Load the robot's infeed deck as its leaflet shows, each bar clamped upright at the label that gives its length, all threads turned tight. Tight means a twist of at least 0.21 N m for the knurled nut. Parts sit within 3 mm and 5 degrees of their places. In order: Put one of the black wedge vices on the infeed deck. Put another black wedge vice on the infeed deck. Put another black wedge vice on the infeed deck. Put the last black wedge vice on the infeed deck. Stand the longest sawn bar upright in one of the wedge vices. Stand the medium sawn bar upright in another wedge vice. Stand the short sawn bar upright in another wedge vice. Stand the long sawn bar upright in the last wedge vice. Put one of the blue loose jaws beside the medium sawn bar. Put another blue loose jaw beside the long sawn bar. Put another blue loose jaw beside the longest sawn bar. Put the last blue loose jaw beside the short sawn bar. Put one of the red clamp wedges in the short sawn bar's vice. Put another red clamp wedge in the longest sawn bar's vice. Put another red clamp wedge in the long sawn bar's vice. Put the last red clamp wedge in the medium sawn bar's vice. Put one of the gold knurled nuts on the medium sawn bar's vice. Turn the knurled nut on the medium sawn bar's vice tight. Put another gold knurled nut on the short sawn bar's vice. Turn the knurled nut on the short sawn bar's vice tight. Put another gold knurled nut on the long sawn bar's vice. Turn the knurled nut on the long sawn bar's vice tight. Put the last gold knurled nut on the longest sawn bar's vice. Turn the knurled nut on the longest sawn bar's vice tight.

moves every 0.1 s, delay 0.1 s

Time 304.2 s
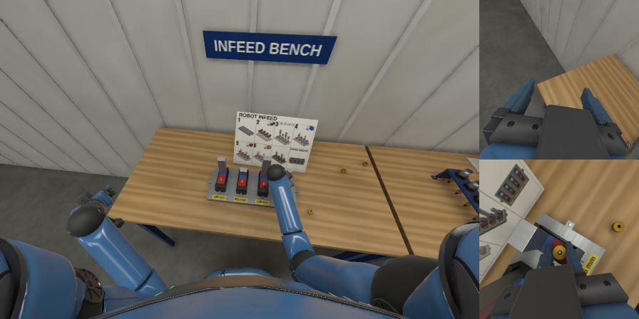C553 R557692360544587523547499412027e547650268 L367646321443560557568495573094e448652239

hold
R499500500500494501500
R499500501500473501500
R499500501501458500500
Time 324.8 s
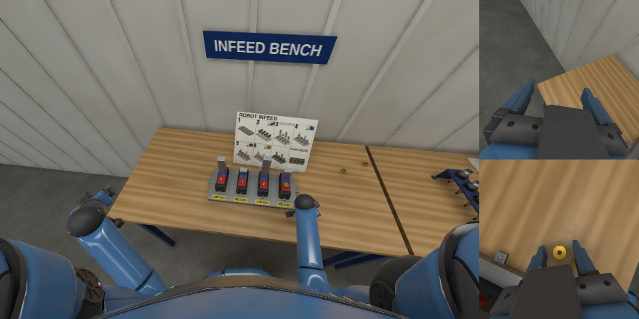C553 R587708332545587521542500409052e551652241 L367646321443560557568495573094e448652239

R500500500500500500460
hold
R500499500500500500460
R500499500500500500470
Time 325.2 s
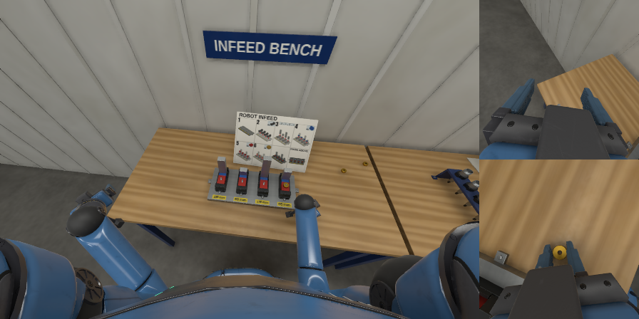C553 R587708332545587521542500409028e551652240 L367646321443560557568495573094e448652239

hold
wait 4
R500496500
R500491500
R498481500
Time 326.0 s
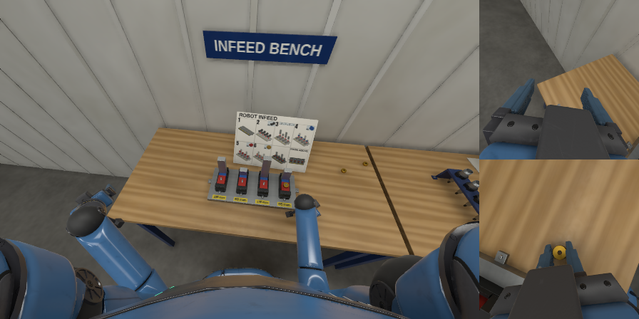C553 R587707332545587521542500409027e551652240 L367646321443560557568495573094e448652239

R495470501499498500500
R484462507497490502500
R471460513495481504500
R461463517493473505500
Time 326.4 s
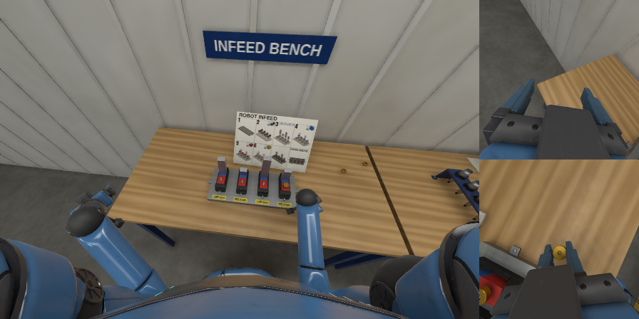C553 R583695333543588523548499412027e551652241 L367646321443560557568495573094e448652239

R454469519493468505500
R450478519494465505500
R449485518495464505500
R450490518496464505500
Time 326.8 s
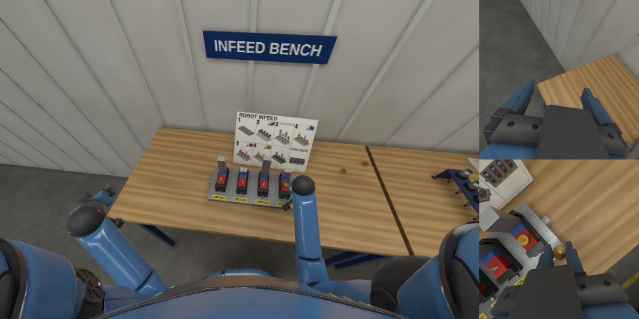C553 R564682341525592529582496443027e552652248 L367646321443560557568495573094e448652239

R451492518498464505500
R451492517500463504500
R451491516501463504500
R451490517502463504500
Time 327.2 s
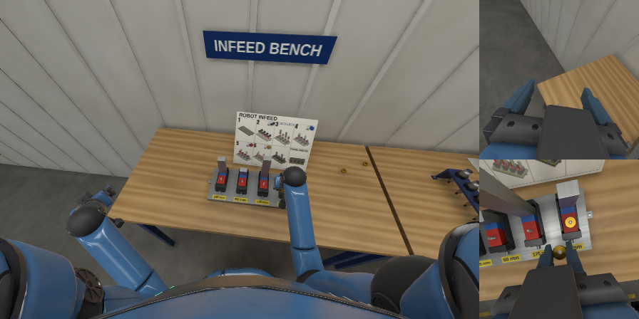C553 R543678348502594533600500494027e551652255 L367646321443560557568495573094e448652239

R451491517504464504500
R450494518505464504500
R449499520506465504500
R450508522507467504500
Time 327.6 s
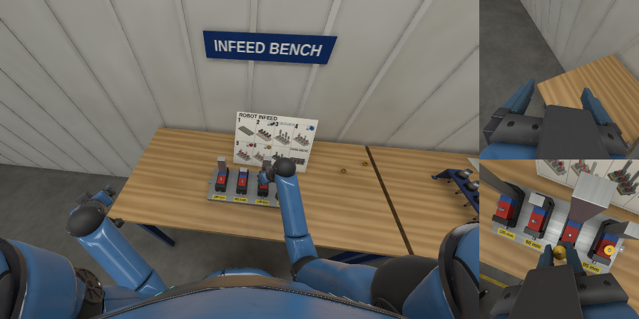C553 R522674356478592532588504547027e548651264 L367646321443560557568495573094e448652239

R454518522508469504500
R465524517507477503500
R477524512505486502500
R489517506502493501500
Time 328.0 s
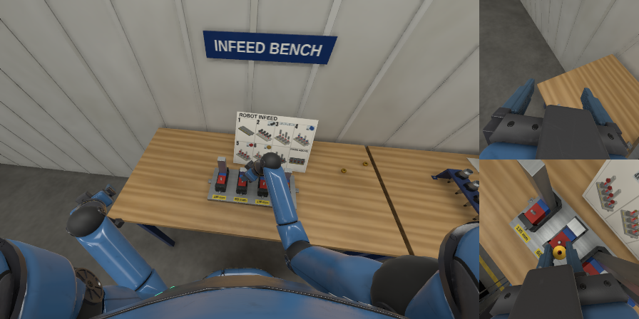C553 R503681364461588528560501580027e545648273 L367646321443560557568495573094e448652239

R497510501
R500505499
hold
hold
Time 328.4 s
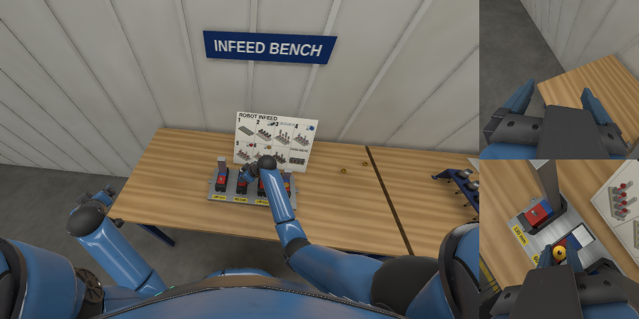C553 R500686366458587527555500584027e544648274 L367646321443560557568495573094e448652239

R500501500
R501502500
R501503500501500501500
R501504500
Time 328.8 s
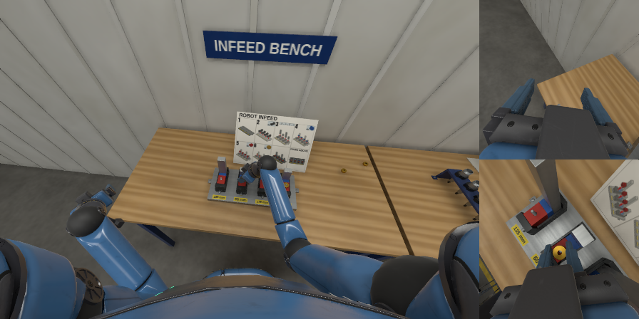C553 R500687366458587527555500584027e545648274 L367646321443560557568495573094e448652239

R500504500
R500505500
R500505500
R500506499
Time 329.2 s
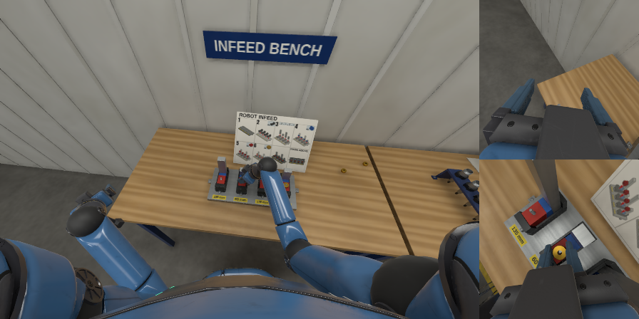C553 R500689366458586528555500584027e545648273 L367646321443560557568495573094e448652239

R500505499
R500504499
hold
hold
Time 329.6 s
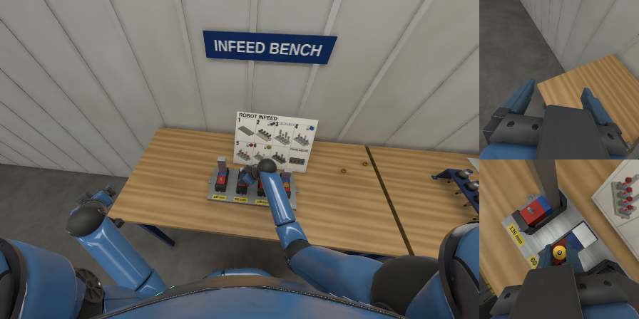C553 R500691366458586528555500584027e545648273 L367646321443560557568495573094e448652239

hold
R501501500499512500500
R501501500499525500500
R502501501499536499500
R502501500499543500500
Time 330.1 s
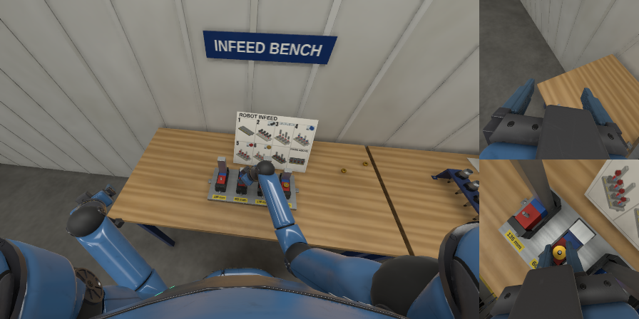C553 R500691367464586535569500572027e545649270 L367646321443560557568495573094e448652239

R502501500500546500500
R502501500499547501500
R502501499499548501500
R503501499500549501500
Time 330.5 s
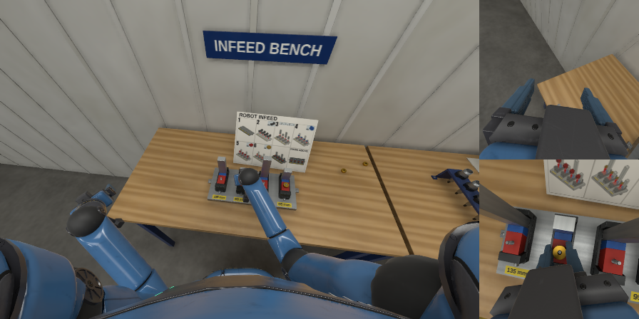C553 R501691367494587549599500513027e541649268 L367646321443560557568495573094e448652239

R502501499500551501500
R502502498499554501500
R502501498500555501500
R502501498500556500500
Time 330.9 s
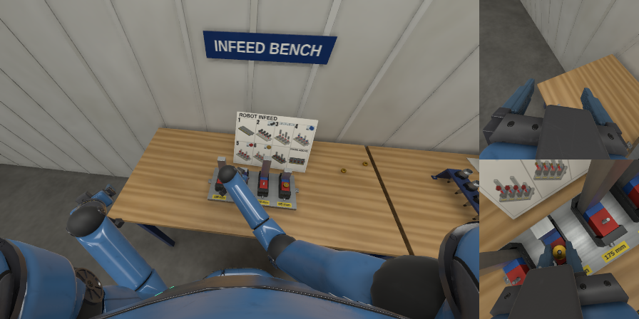C553 R502691367530587539579500439027e530644278 L367646321443560557568495573094e448652239

R501501497500555500510
R501501498500545501508
R500501498500529501500
R500500500500505500500
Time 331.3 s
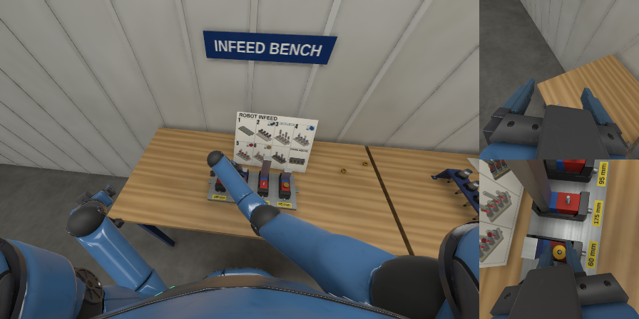C553 R503691366550586506513499401029e518630296 L367646321443560557568495573094e448652239

R500498501500482501500
R500499501500464501500
R499499501501452500500
R499500502501448500500
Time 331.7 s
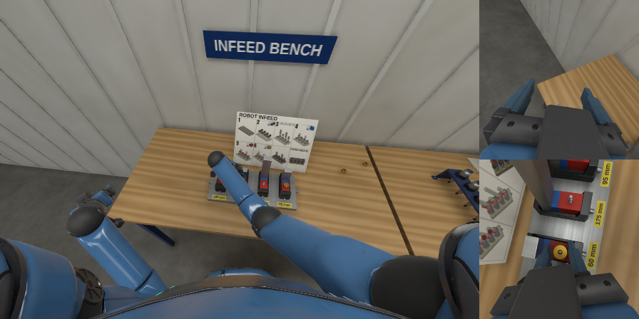C553 R503691366547587515532499405035e521634291 L367646321443560557568495573094e448652239

R499500502500447500500
R498500502500446500500
R498500502500447500500
R498500501501449500500
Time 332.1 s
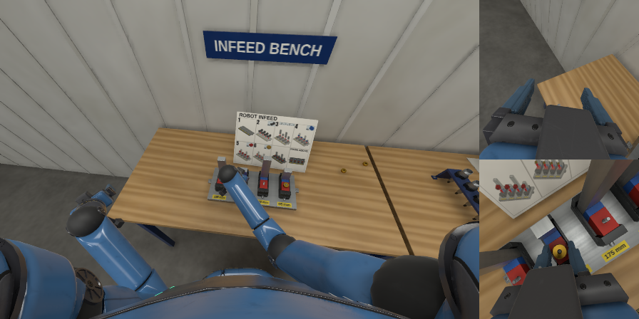C553 R502691367521587544590500457035e533646274 L367646321443560557568495573094e448652239

R498500500501451500500
R497500499500452500500
R497500500500453500500
R498500500500453500500
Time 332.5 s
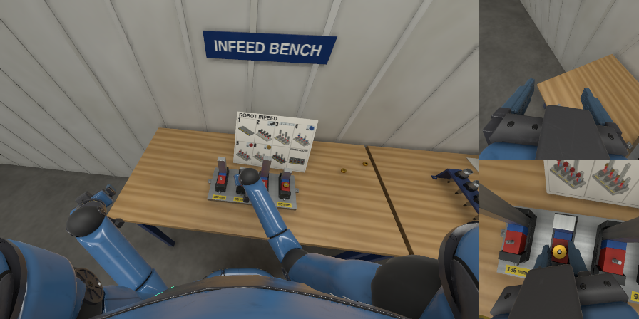C553 R501691367485587547595500530035e542650267 L367646321443560557568495573094e448652239

R498500499500453500500
R498500498500455500465
R499499498500463501500
R500499499500479501500
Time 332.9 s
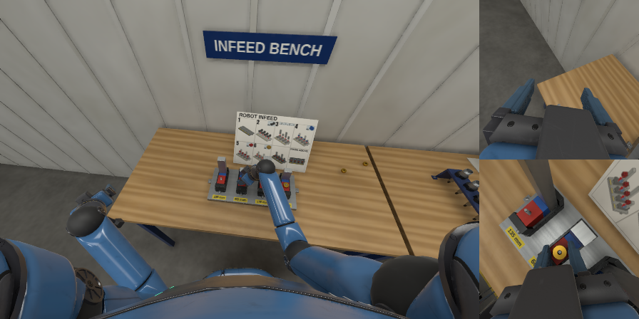C553 R500691366458587526553500585035e545648274 L367646321443560557568495573094e448652239

R500500500500502500500
R501500501500523499500
R501500501500538499500
R502500501500546499500
